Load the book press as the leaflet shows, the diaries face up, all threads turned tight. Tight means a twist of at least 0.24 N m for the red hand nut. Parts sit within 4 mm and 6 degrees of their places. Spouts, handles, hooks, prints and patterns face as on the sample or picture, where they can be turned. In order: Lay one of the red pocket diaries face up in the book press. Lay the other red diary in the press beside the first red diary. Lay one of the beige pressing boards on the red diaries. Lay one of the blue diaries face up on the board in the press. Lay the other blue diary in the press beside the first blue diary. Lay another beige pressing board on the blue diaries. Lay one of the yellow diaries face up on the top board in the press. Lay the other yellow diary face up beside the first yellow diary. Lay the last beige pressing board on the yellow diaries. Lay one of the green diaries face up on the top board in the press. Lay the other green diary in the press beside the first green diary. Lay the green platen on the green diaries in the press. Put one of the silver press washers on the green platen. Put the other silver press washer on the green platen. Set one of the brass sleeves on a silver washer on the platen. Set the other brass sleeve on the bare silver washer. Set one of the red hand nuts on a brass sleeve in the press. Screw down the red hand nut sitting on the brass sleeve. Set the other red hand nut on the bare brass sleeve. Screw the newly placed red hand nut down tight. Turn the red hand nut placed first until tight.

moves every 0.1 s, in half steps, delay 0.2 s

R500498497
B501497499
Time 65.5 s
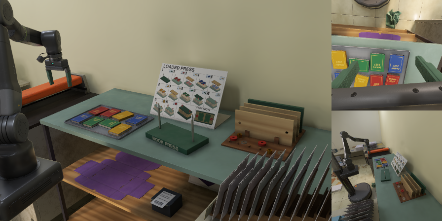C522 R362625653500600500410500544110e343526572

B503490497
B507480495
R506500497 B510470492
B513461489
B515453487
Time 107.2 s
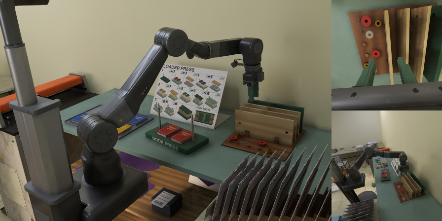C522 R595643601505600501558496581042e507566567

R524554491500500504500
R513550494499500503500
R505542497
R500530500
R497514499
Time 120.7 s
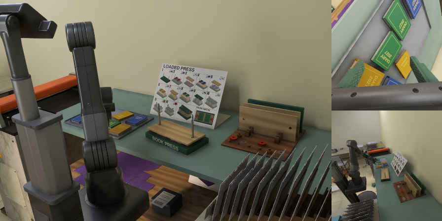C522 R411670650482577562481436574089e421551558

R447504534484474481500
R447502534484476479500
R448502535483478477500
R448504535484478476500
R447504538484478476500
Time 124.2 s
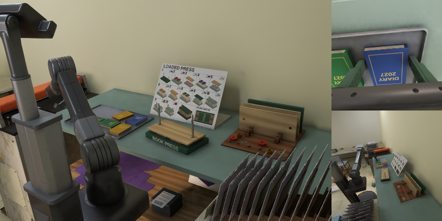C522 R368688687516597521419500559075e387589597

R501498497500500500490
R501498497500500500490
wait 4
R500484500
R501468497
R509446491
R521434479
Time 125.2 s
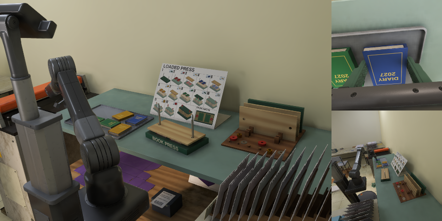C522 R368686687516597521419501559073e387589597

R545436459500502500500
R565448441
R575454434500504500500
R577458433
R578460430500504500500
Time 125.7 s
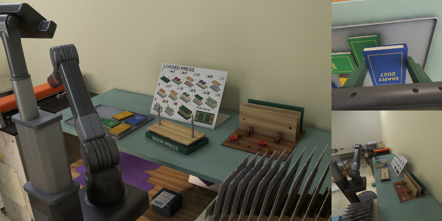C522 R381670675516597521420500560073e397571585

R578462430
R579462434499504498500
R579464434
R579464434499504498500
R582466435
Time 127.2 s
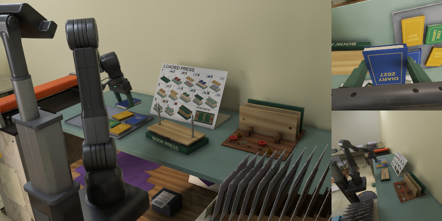C522 R451645624517597519426500567073e431544532

R599486451499504498500
R600490453499504498500
R599492456
R600496460500504500500
R602500463
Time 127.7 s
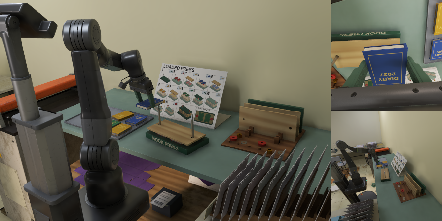C522 R477642610518597519428500569073e433544524

R604504467499504498500
R596506473
R585508478499502498500
R563506484499502498500
R540504490
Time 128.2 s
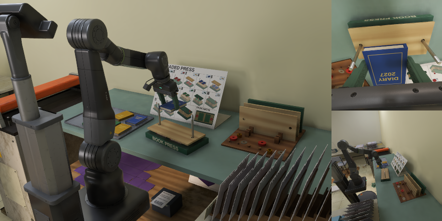C522 R503643601518597518430500571073e437544530

R519502498
R506500499
hold
hold
hold
hold
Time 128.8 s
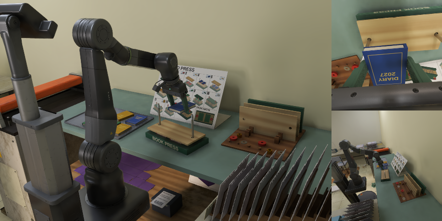C522 R509644600519597518430501572073e439544532

R498500501
R496500502
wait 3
R500510500
R500524500
R500542500
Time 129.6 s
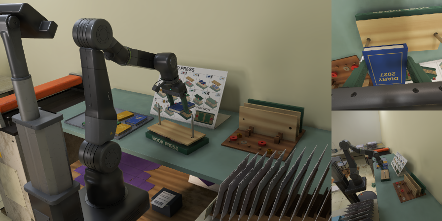C522 R508644600519597518430501572073e439545533

R500558500
R499574498500502500500
R499582498
R500574500
R500558500
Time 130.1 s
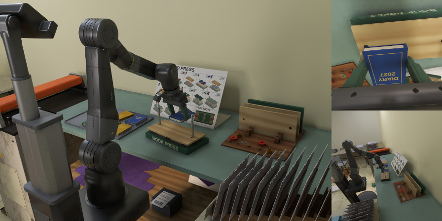C522 R509657600519597517431501572073e444546539

R499542498
R497530499
R497524499
R499520498500500500510
R499510498
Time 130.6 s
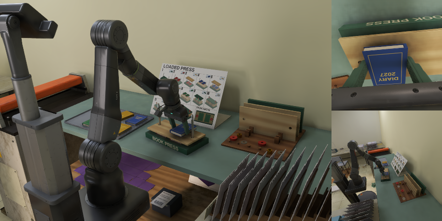C522 R509674601519597517431501572073e451549550

R499502498
hold
hold
hold
R496486495
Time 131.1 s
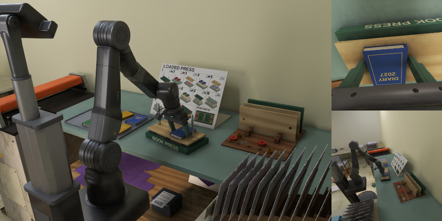C522 R509676600519597517431501572083e451550551

R491472491
R484452485
R475438485
R455436499500498500500
R437446521500498500507
R426474546500496500500
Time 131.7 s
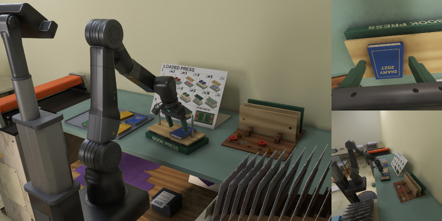C522 R505666598519597517431501572083e445546542

R423502563
R424516569501494502500
R423516571501494502500
R423514571501496502500
R423516571501494502500
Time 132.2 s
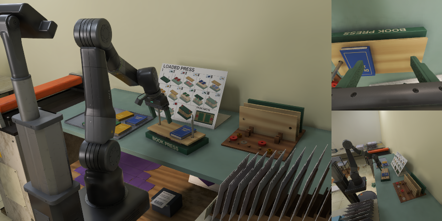C522 R484661613519597518428501569090e437546542

R422516570
R422514570502496499500
R424514569502494499500
R424516569501494502500
R425516571501494502500
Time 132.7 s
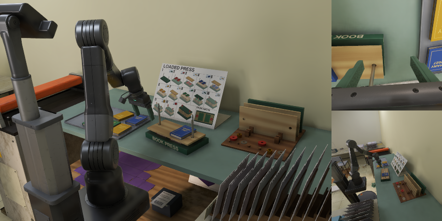C522 R462665632518596519425501566090e433549555

R423514571501494502500
R424514569
R424514569501496502500
R424514569503494501500
R425512566502494499500
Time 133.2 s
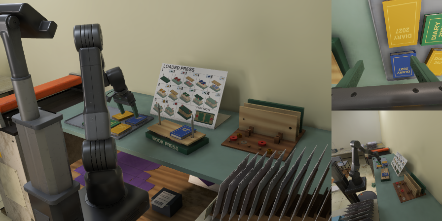C522 R441670652517597520422501563090e424556571

R433510560500494500500
R442510551501496502500
R458508537
R473504524
R487500510
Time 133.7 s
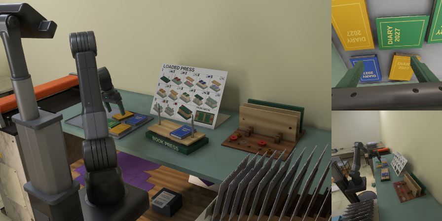C522 R423673669516597521420501559090e416564582

R498498501500498500500
hold
R501498497
hold
hold
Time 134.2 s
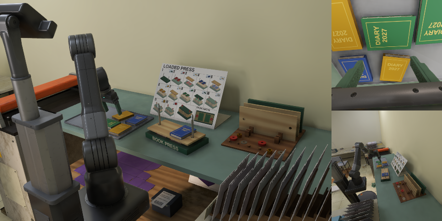C522 R420674671516597521419501559090e415565583

R503498496
hold
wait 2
B502496500
B507485500
R503496496 B513471500
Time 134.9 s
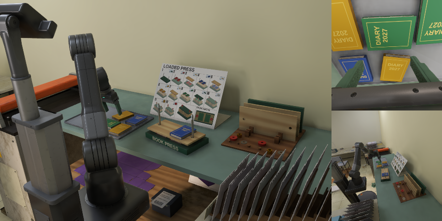C522 R420674671516597521419501559090e415564583

B517459500
B519456500
B517460500
B512471500
B506487500
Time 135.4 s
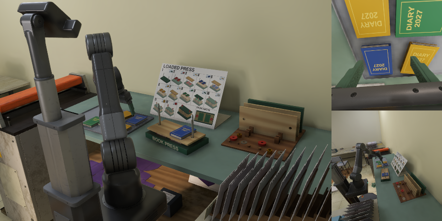C522 R443673666515597521419500559090e437564578

hold
R496500500
hold
hold
hold
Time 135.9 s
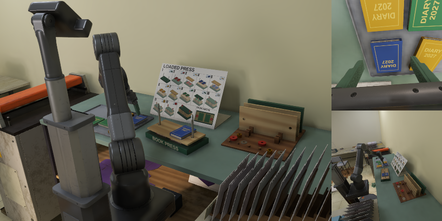C522 R445674666516597521419501558090e441564578

hold
hold
R503508501
R504518505
R504532509
R505540511501500502500
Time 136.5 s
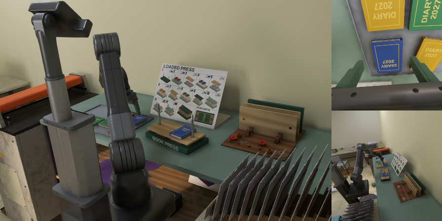C522 R446675666516597521419501559090e441565579

R504540509
R506534508
R505530506
R504524503
R502512499
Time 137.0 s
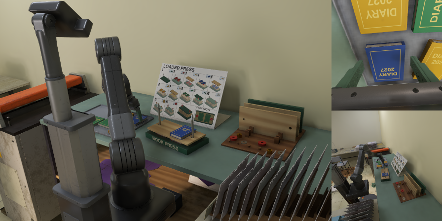C522 R447685669515597521419500559090e440571586

hold
hold
R499498498500500500460
R499498498500500500460
R501498497500500500460
hold
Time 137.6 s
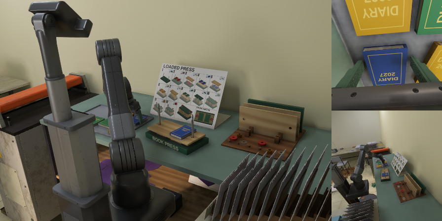C522 R447688670515597521419500559090e440572587

hold
R499498498500500500460
R499498498500500500490
R501498497500500500490
R501498497500500500490
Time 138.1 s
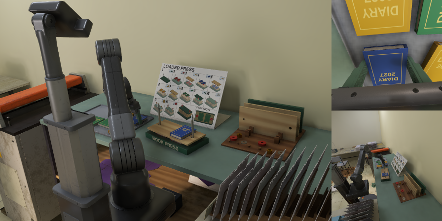C522 R448688670515597521419500559073e440572587

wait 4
R501486497
R501470497
R504446494
R509430487502502499500
R524420471
R537418456500504500500
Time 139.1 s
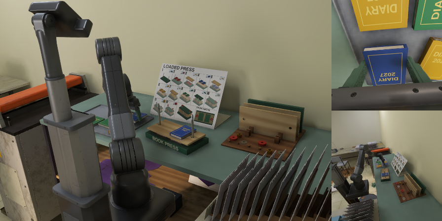C522 R448680669515597521419500559073e442567581

R543418446500506500500
R548422442498506501500
R549426439498506501500
R551428439500506500500
R552432436499506498500
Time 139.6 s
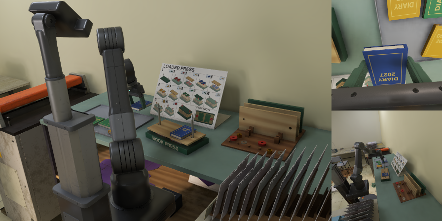C522 R459658656516597520422499562073e449554562

R555436434499506498500
R558444431500506500500
R561454427500508500500
R564468424499508498500
R565484423499506498500
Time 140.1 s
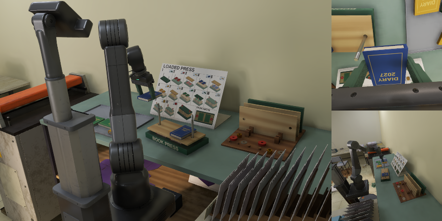C522 R472643640517597520425500566073e455548545

R560504430500506500500
R550522441500506500500
R534526460
R519520475499502498500
R508510489
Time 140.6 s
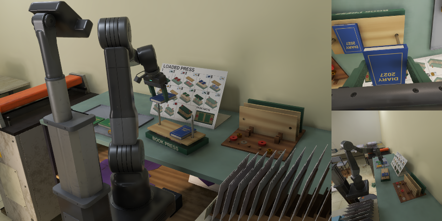C522 R489642620518597518429500571073e458544529

R503502496
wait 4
R500500500
hold
hold
hold
R499510498
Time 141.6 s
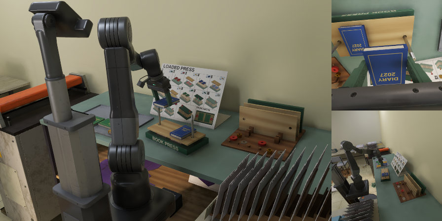C522 R491644618519597518430500571073e458544529

R499524498
R500542500
R500558500
R501574497
R501582497
R499574498
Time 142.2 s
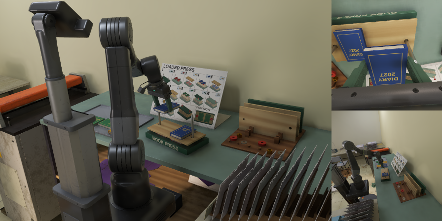C522 R491655618519597518430500571073e459546537

R499558498
R501542497
R501530497501498502500
R499524498
R499520498500500500510
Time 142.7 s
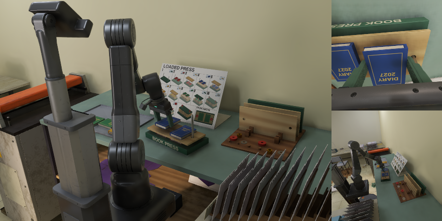C522 R491672618518597518430500571073e460549548

R499512498
hold
hold
hold
hold
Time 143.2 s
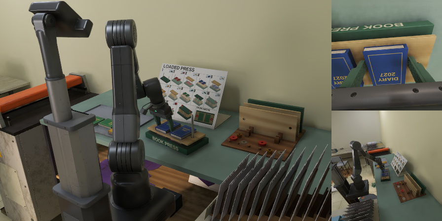C522 R491676618518597518430500571083e460549551

R497488495
R493472490
R486450484
R486432480500504500500
R509420481501512502500
R537420485502522504460
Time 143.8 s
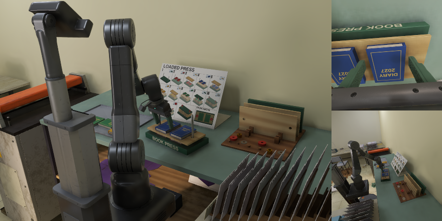C522 R489668616518597518430500571083e459546540

R565436492504530503460
R581454499504534503460
R588464505504536503500
R591466506504536503464
R590464504504538503500
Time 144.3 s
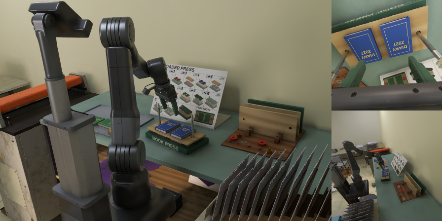C522 R504650614519597516450496586067e461545533

R590464504504538503500
R590464504503536501500
R588464505504536500500
R588464503505536502500
R588464503504536503500
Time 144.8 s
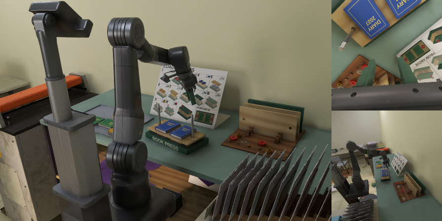C522 R526642615521597512480492598043e467546538

R588464503504536503500
R588464505505536502500
R588464503505536502500
R588464503504536503500
R588464503504536503500
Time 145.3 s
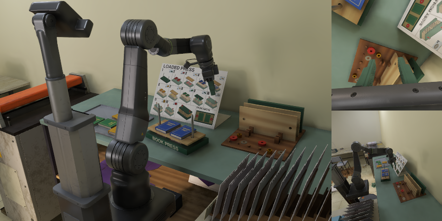C522 R553631617522597508518487598043e480551548

R586464504504536503500
R578466501503534501500
R567472502503530501500
R549478501503520501500
R531486501503512501500
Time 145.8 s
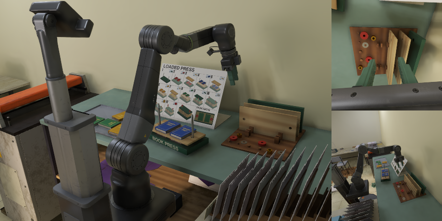C522 R577622618521598504550486586043e494559558

R513492500502506499500
hold
hold
hold
hold
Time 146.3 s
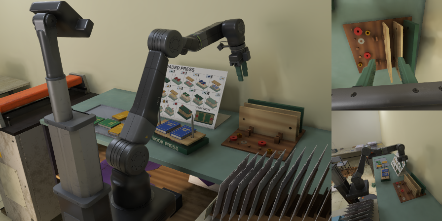C522 R583619618520598504557485581043e498561560

hold
R496498497
hold
hold
R497498499
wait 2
R505506496
R514518493500500504500
R530536488499500507500
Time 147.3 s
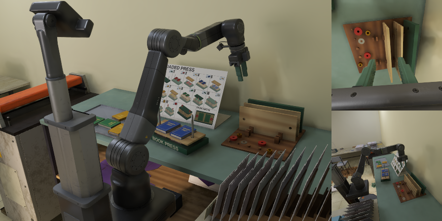C522 R583619618521598504557485581043e497561559

R543552484498500510500
R552562480499500512500
R558570477498500514500
R561574476498500514500
R560574478497500512500
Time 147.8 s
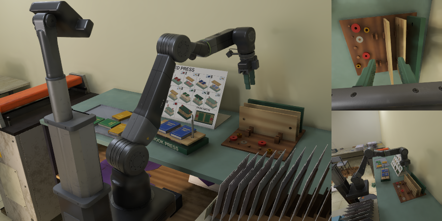C522 R594632614512599502558491581043e511571564

R549564482498498510500
R535558486499498507500
R522554490500500504500
R513554494499500503500
R503544496
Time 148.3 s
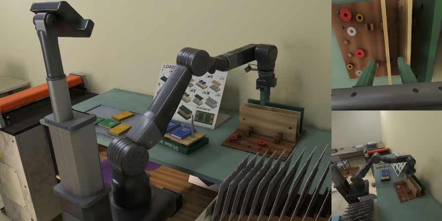C522 R608652609501600500558499582043e525585567

R499532498
R497514499
hold
hold
R498498501500500500460
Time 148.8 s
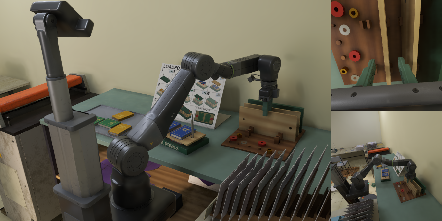C522 R609661609500600500558500582043e527587568

R498498501500500500460
R497498499500500500460
hold
hold
R497498499500500500480
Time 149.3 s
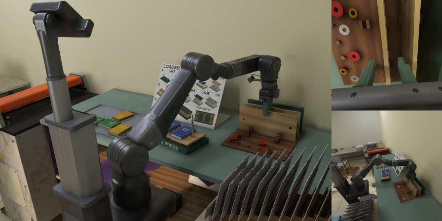C522 R609661609500600500558500582020e527587568

hold
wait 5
R497486499
R497470499
R493446499502500499500
R484430499505500497500
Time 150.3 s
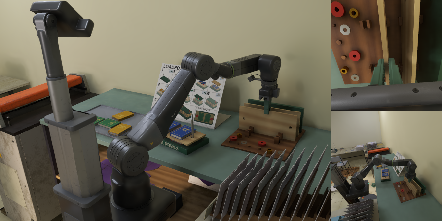C522 R609658609500600500558500582008e527587568

R453446493512500497500
R418476490520500495500
R402490489527504492500
R400494489531506490500
R407496491532506489500
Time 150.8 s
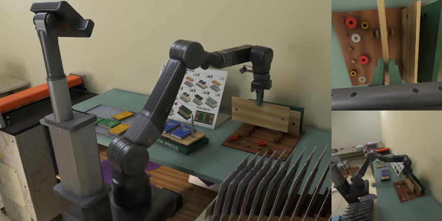C522 R597648607504599512558488581008e516573561

R415496493532508489500
R421496493532512487500
R427494495531514486500
R431492495530514484500
R433492494528514485500
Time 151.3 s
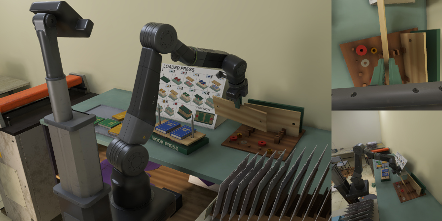C522 R572647605520588543562455565008e488551541

R435492493528514485500
R436490495527514483500
R436488495526514481500
R433488494526514481500
R431488495526514481500
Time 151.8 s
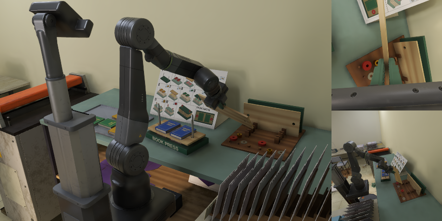C522 R554645604540569560559430541008e470545529

R429486496528514480500
R427484495527512478500
R422482495525512477500
R417482497525510477500
R413484499524506476500
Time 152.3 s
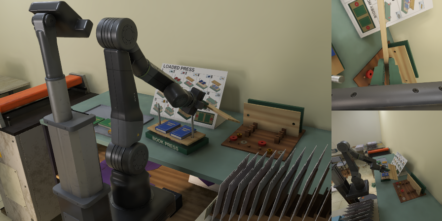C522 R534642602560543568547413513008e459544519

R411488498521504475500
R409492499516502473500
R406498502510500469500
R408504506504498467500
R421514511500496467500
